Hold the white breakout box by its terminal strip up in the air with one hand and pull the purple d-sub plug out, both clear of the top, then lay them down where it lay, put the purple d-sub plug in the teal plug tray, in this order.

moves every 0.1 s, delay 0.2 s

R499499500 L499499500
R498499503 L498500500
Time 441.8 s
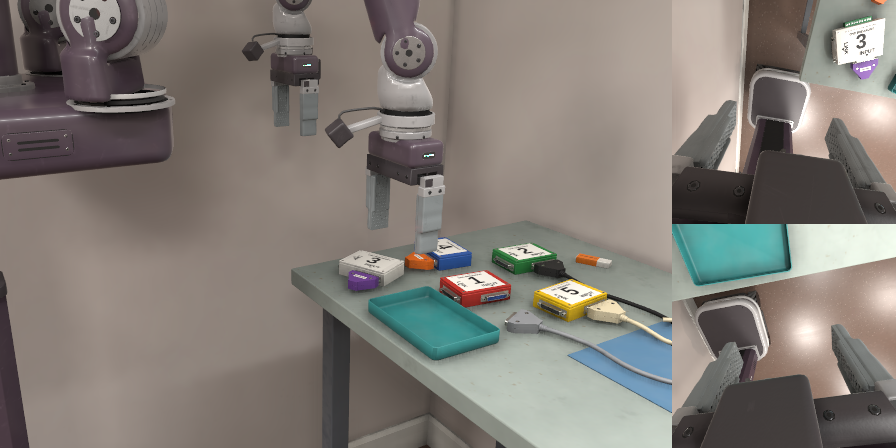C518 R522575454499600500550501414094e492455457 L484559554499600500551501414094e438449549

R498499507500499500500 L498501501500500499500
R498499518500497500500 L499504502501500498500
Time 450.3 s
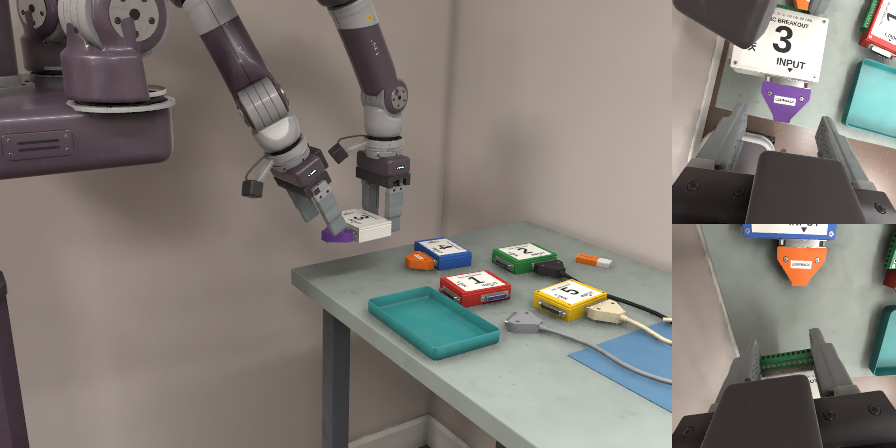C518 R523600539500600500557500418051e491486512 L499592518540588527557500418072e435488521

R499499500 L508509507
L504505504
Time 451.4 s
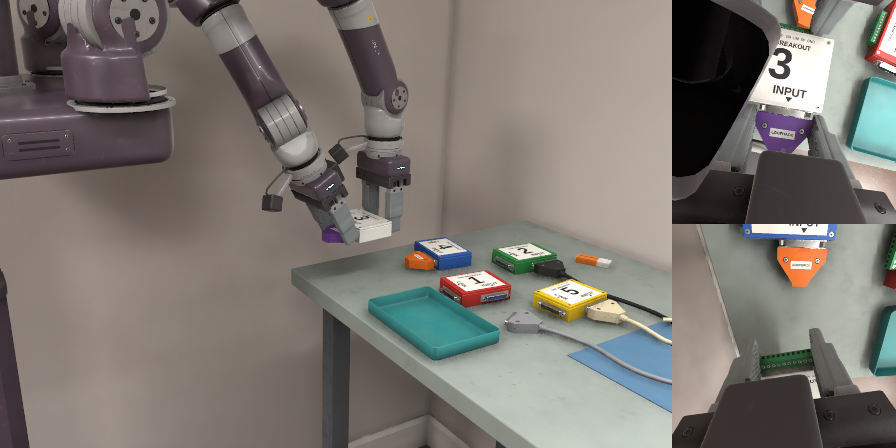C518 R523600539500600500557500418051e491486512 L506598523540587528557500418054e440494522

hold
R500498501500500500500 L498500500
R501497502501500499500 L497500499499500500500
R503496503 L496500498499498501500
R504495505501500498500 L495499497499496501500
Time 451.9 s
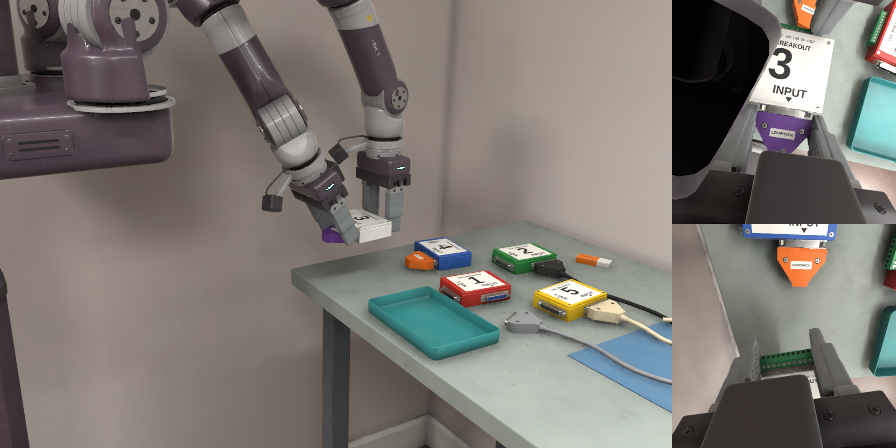C518 R523600539500600500557500418051e491486512 L506598523540587528557500418054e440495522

R505495506 L494500496499495501500
R505495506502501498500 L494500496499496501500
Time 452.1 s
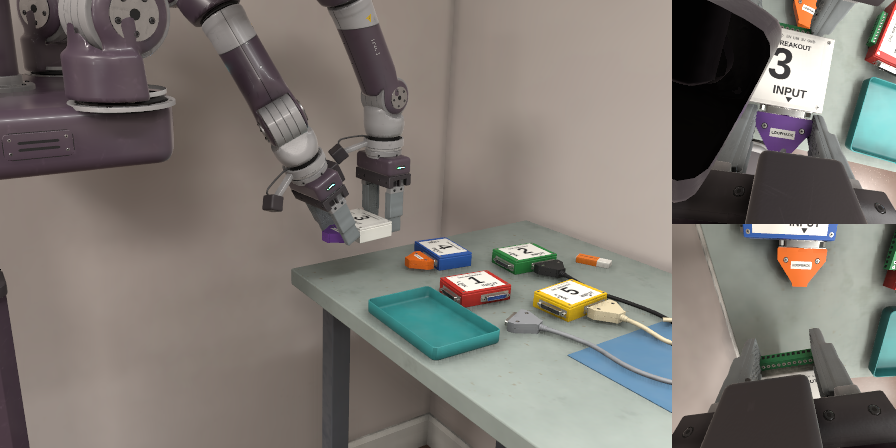C518 R523600539500600500557500418051e491486512 L506598523540587529559500419054e440494522

L494501496499501502500
L493500496499507502500
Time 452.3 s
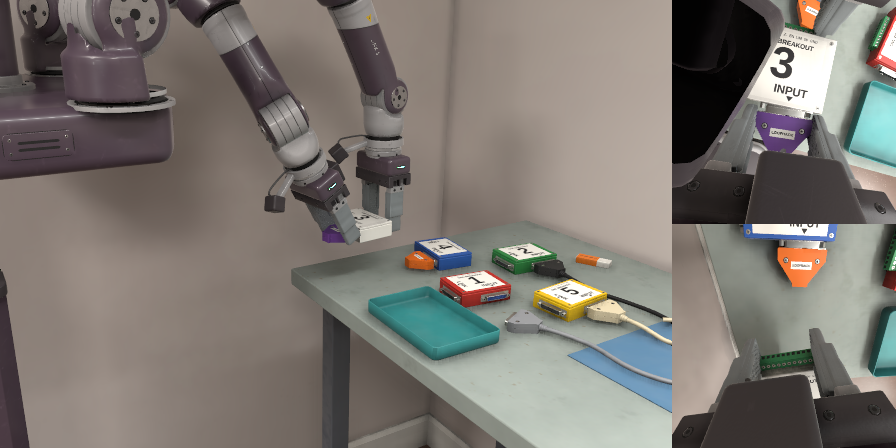C518 R523600539500600500557500418051e491486512 L506598523539587530562500421054e440495522

L493500496499511501500
L493500496498510501500
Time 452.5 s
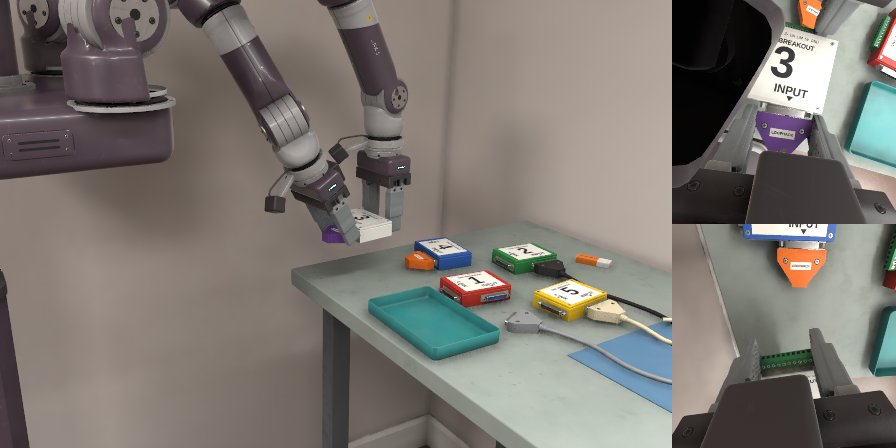C518 R523600539500600501557500418051e491486512 L506598522539587530560500420054e440495522

L494500496498502502500
L496499496499495501500
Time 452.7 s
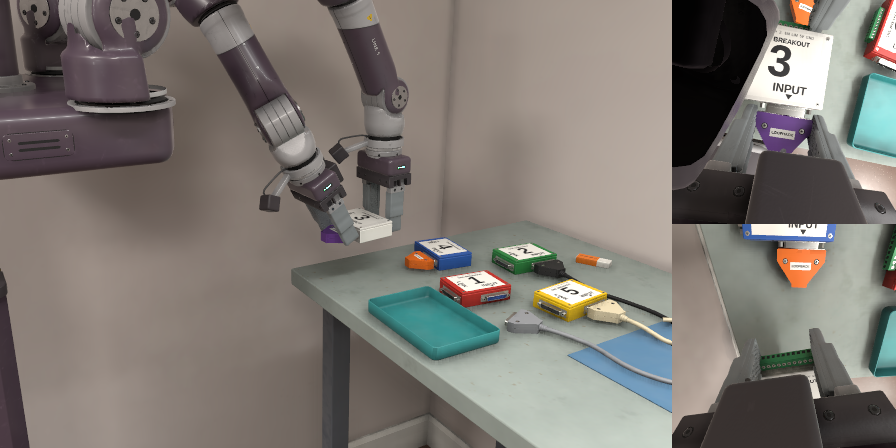C518 R523600539500600501557500418051e491486512 L505598522541587527554500416054e439494523

L498499499500495500500
hold
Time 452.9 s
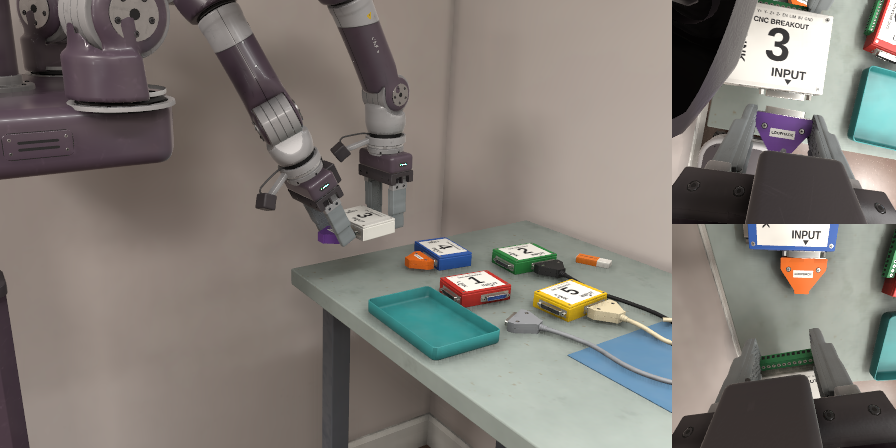C518 R524599540502600502556500417051e491485512 L504598522540588526554500416054e439494523

hold
hold
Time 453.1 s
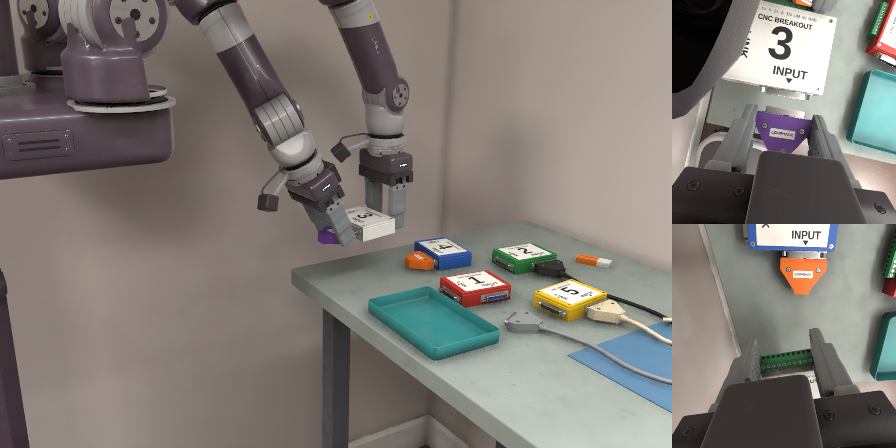C518 R525599540502600502556501417051e491486512 L504598521539588527557500418054e439494522

R499499500500498500500 L500501499
R499499500500496500500 L502505497500499500500
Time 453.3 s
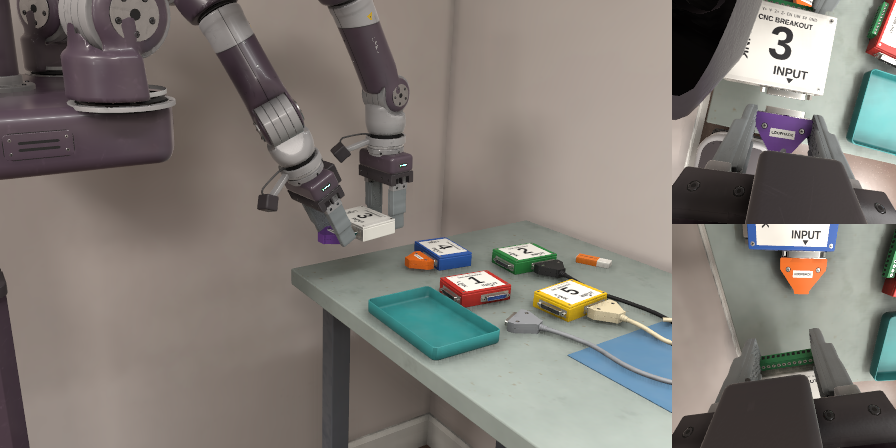C518 R524599540502600502556501417051e491486512 L504598521539588527557500418054e439494522

R499499500499491501500 L506512494500498500500
R499498500499487501500 L510518491500497499500
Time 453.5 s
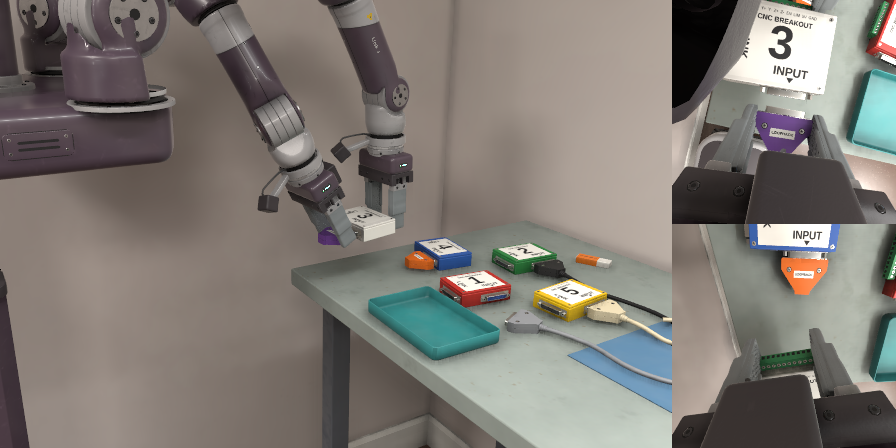C518 R524599540502600502558501419051e491486512 L504599521539588527557500418054e439494522

R499498499499484501500 L512523489499496499500
R499498500499483501500 L512525488499496499500
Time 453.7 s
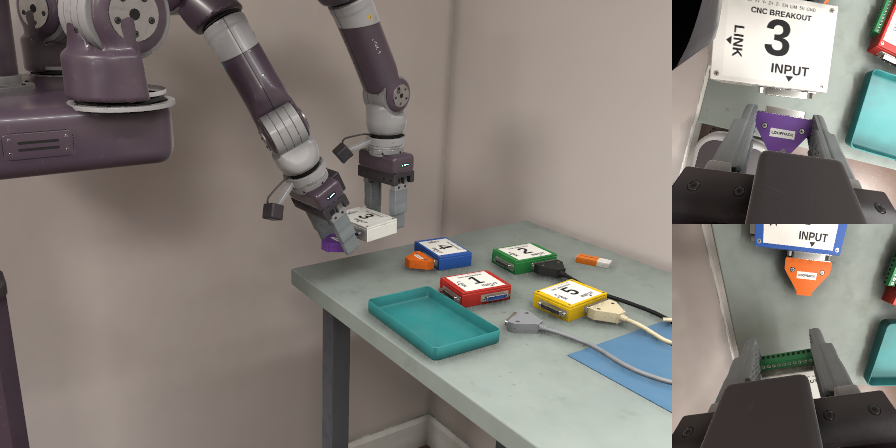C518 R524599540501600502565500424051e491486512 L506602520538588528559500419054e441497521

R499499500499486501500 L509524490500497499500
R498499500499491501500 L506521493500498499500
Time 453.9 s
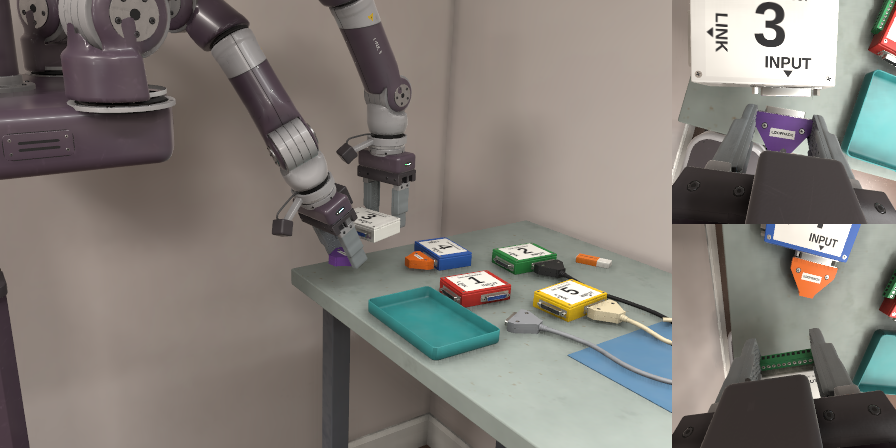C518 R525599540500600501574501433051e492486512 L509608517537588529562500421054e444503519

R498498500499495500500 L503515497
L500510499
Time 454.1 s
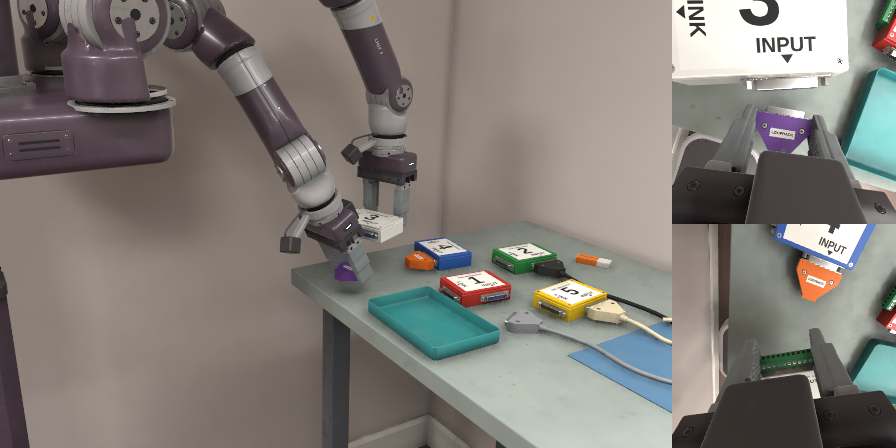C518 R525599540499600501580501440051e492487512 L511613515537588531564500423054e446510517

L498506500
L499503500499500499512
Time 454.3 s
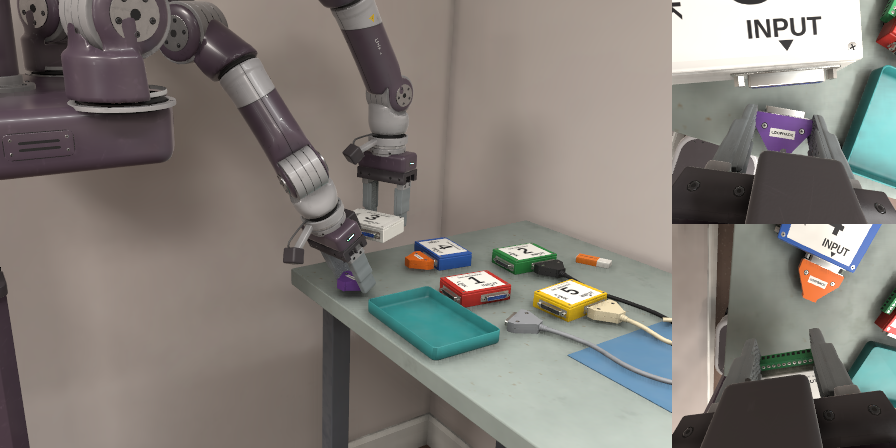C518 R525599540500600500582501442051e492487512 L512616515537588531564500423054e447515516

hold
L499499500500500500500
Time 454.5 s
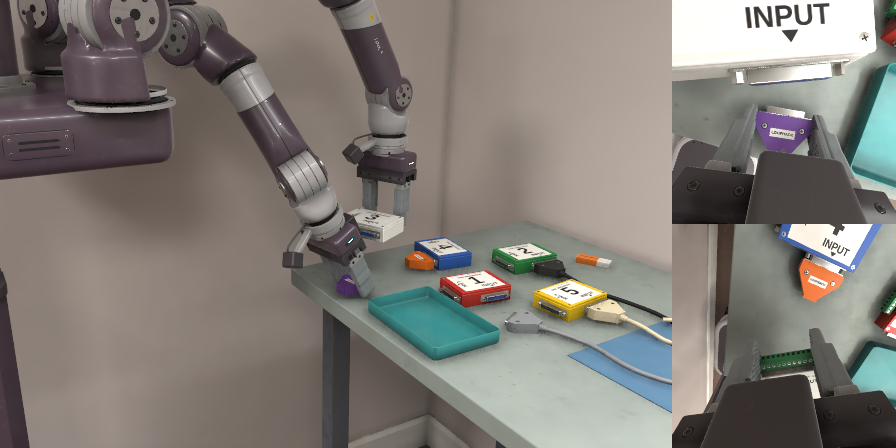C518 R524599540500600500582500442051e492487512 L512618515537588530564499423054e446516516

hold
hold
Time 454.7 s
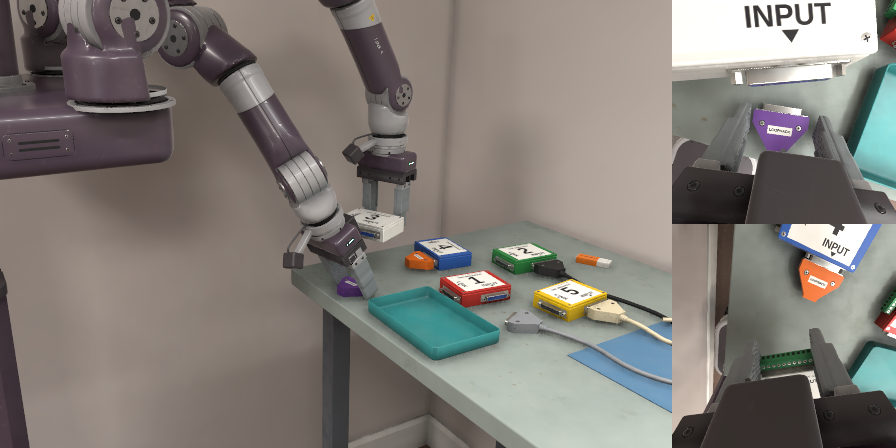C518 R524599540500600500582501442051e492487512 L512618515538588530564499423066e446516516

hold
L499495500
L498490501
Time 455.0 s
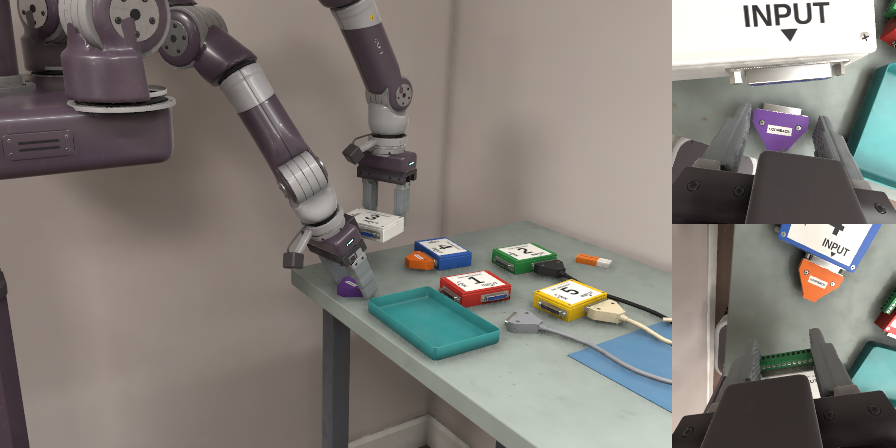C518 R524599540500600500582501442051e492487512 L512618515537588530564499423066e446516516

R499502501 L496481503
R499507501 L493475506
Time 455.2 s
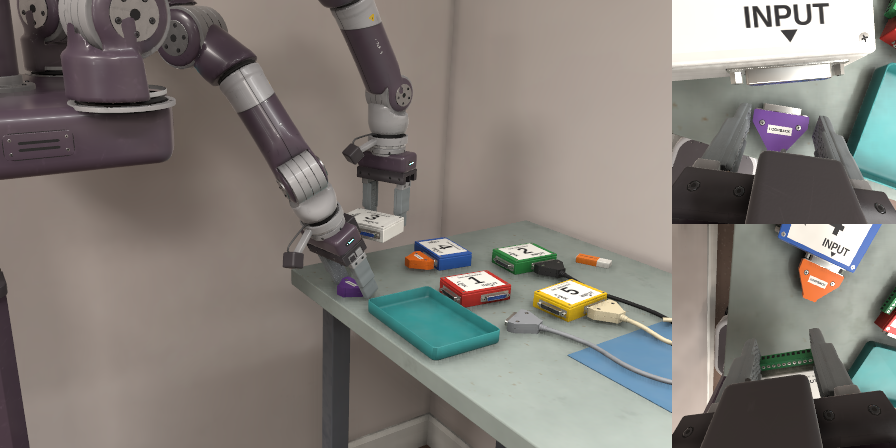C518 R524599540500600500582501442051e492487512 L512617515537588530564499423066e446516516

R499518501 L484479516
R499528501 L474487526
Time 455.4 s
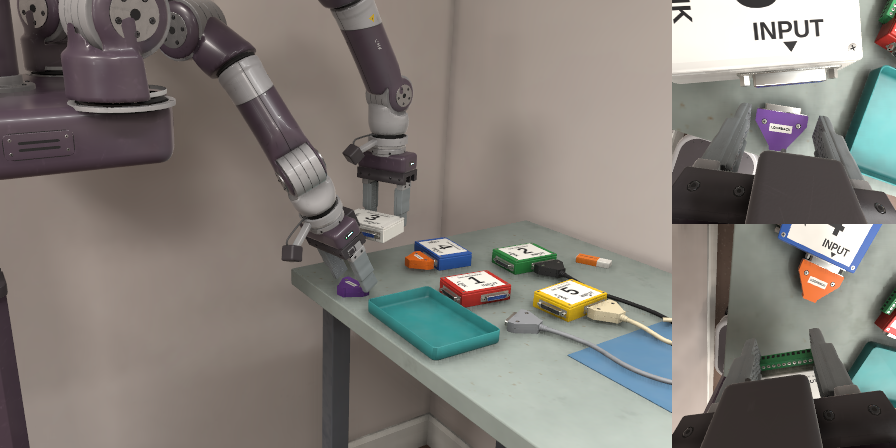C518 R525600540499600500582501442051e492487512 L511614515538588530564499423066e446512517

R498533500 L467494534
R498532500 L463498538
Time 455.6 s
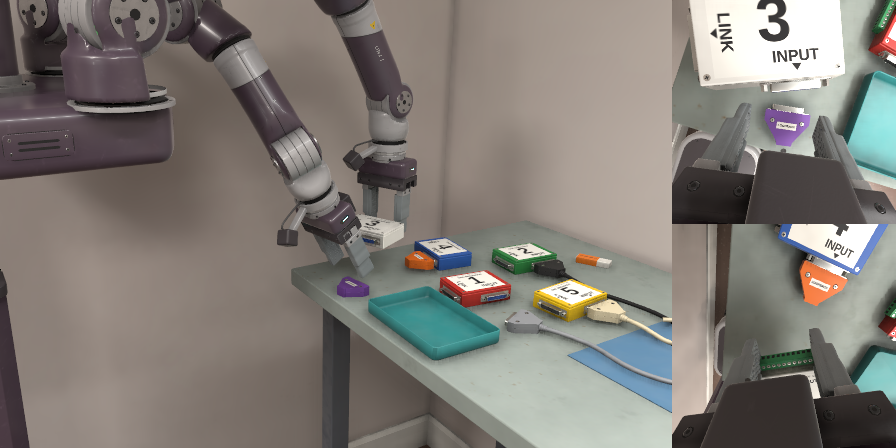C518 R525603540499600500582501442051e492491513 L509609518538588530564499423066e444506519

R499524500 L461500540
R499515500 L462500538
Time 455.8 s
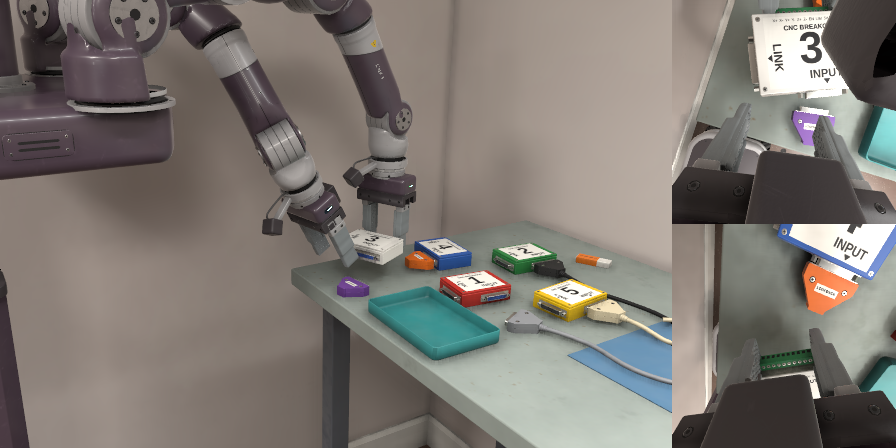C518 R525611540499600500582501442051e493498513 L502607525538588529564498423066e439502523

R499508500 L467500532
R499504499501500499510 L475500524
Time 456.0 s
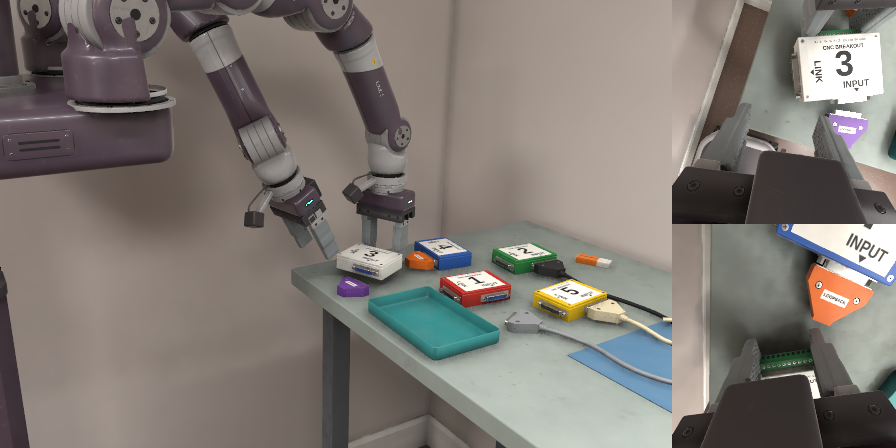C518 R525617540499600500582501442051e494503514 L494607533538588529563498423066e434499528

R499501499501500500509 L485500514
L494500506
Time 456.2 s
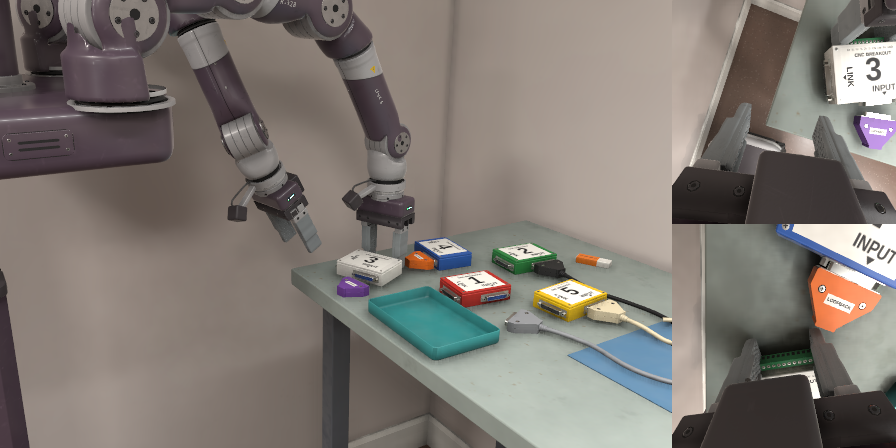C518 R525619541500600500582500442051e494505514 L487607540538588529563498423066e430496532

L498500502
hold
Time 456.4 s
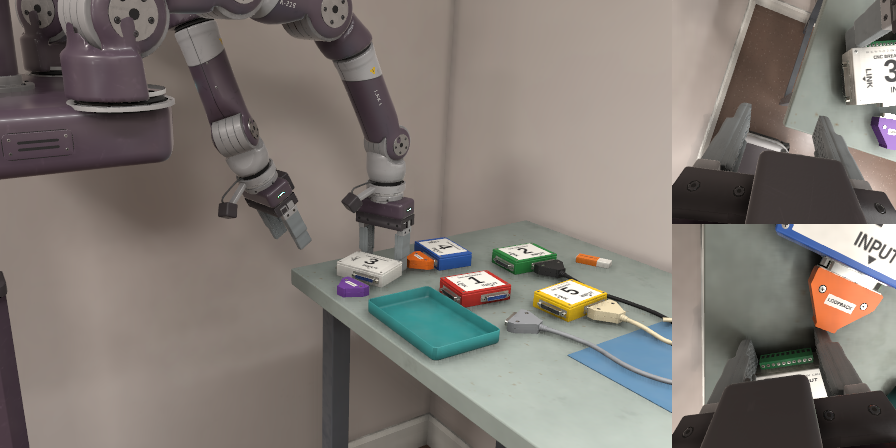C518 R524620540500600501582501442060e494506514 L483607544538588529564498423066e430495533

R499499500
L498499500
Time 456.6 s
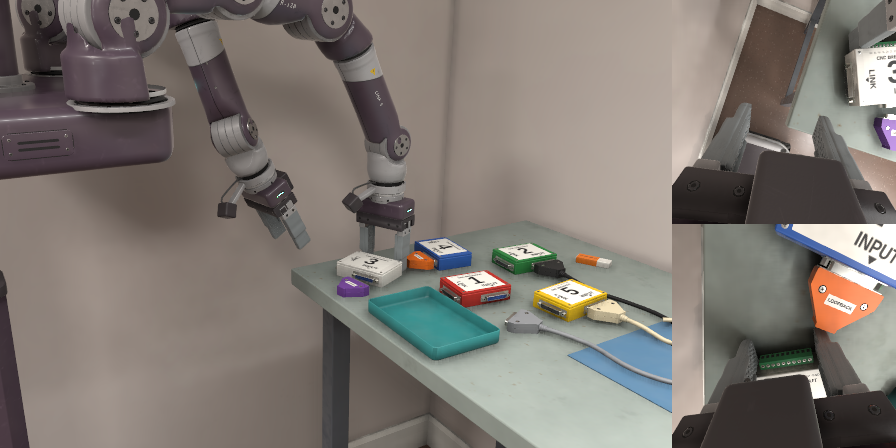C518 R525620540499600501582501442060e494506514 L483607544538588530564499423066e430495533

hold
hold
hold
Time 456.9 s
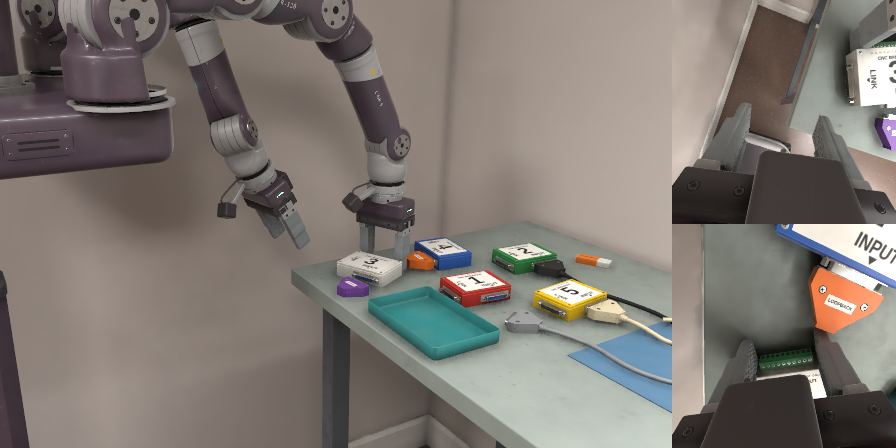C518 R525620540499600501582501442060e494506514 L483607544538588530564499423066e430494533

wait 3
L500500499
hold
L499499500
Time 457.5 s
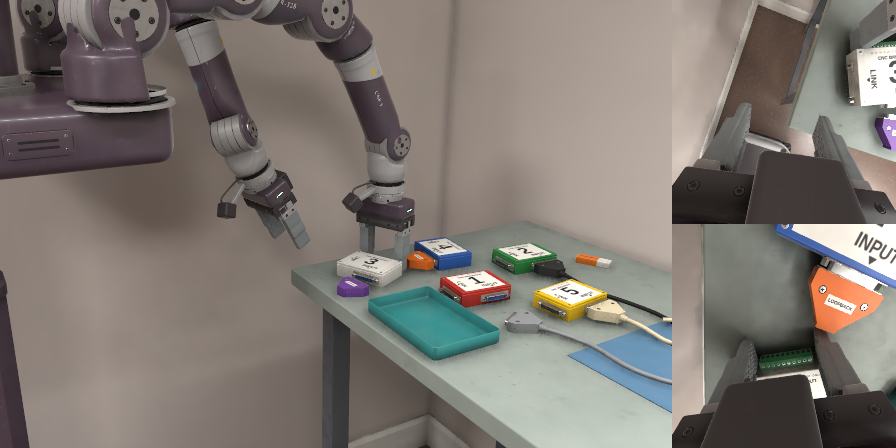C518 R525620540499600501582501442060e494506514 L483607544538588530564499423066e431494533

hold
R499497500
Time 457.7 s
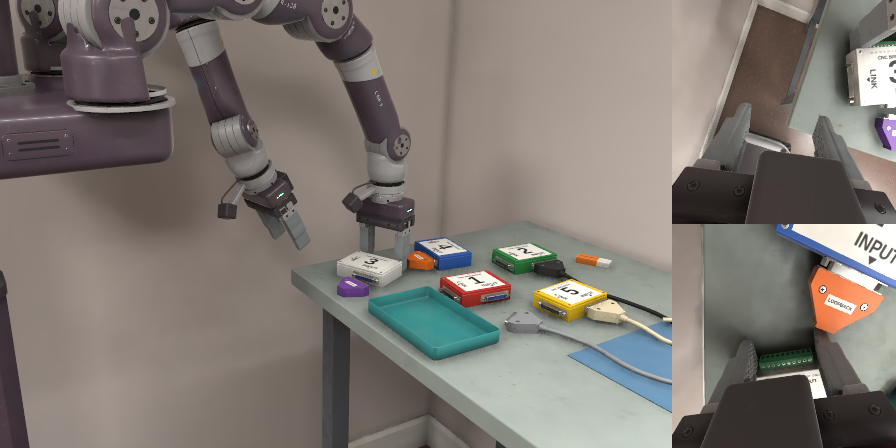C518 R525620540499600501582501442060e494506514 L483608544538588530564499423066e431495533

R499492500
R499484500
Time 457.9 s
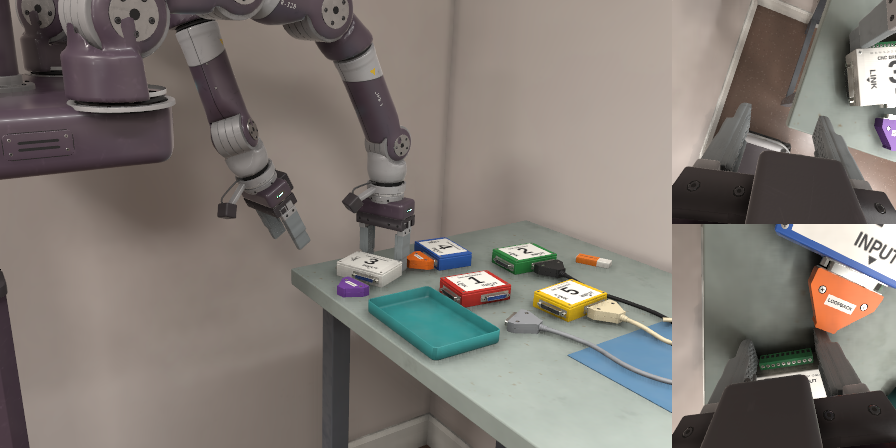C518 R525620540499600501582501442060e494506514 L483607544538588530564499423066e431495533

R499474499
R495471493499502500500
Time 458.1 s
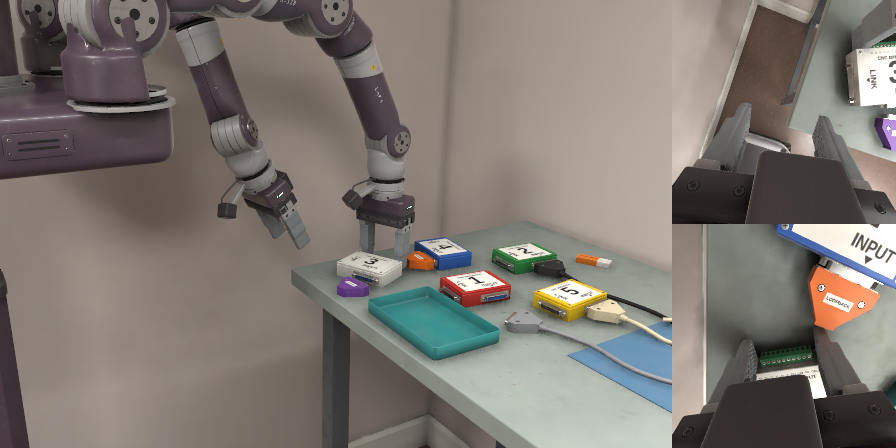C518 R524618540499600501582501442060e494504514 L483608544538588530564499423066e431495533

R490477482499505500500
R484486470499508500512
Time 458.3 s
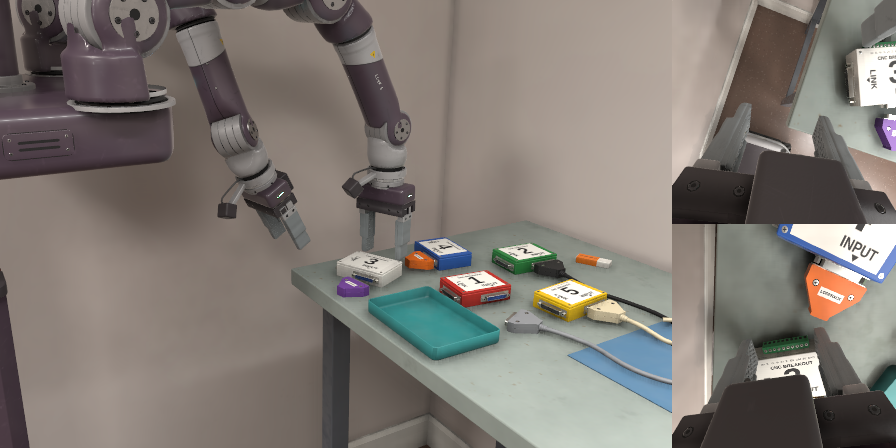C518 R524612540500600501581501442060e494499513 L483608544538588530564499423066e431495533

R478494459499510500500
R476499455500511500500
